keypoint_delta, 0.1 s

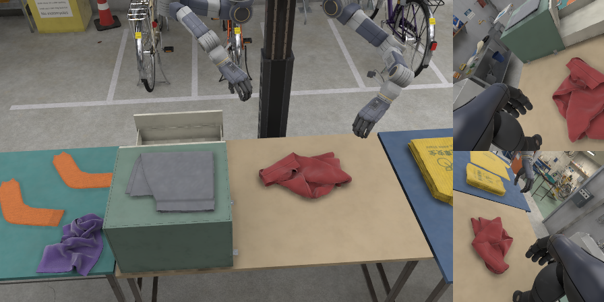R 33 988 1308, 8 99 -6, 80 -10 -60, 60, tips 15 9 124, 21 84 125, 4 85 125, -12 85 121, -28 87 109. L 501 1054 1155, 0 100 0, 83 0 55, 44, tips 15 -17 124, 21 -77 125, 4 -77 125, -13 -77 122, -27 -79 110. Base. Camera 2181, -2 71 70, 100 2 0

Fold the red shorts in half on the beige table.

R506500497494501503501501498t500500500i500500500m500500500r500501500l500500500 L505503497504499503496499498t500500500i500501500m500501500r500500500l500501500 B527530499
